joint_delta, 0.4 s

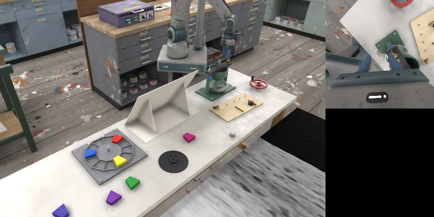R joints -37 11 35 128 -9 43 -31, 191 339 206, 0 0 -100, 95 32 0, 52. Torso joints 541. Base. Camera 1890 160 952, -81 -12 -58, -14 99 0

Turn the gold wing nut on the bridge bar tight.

R529537514461476514360500 B500500501
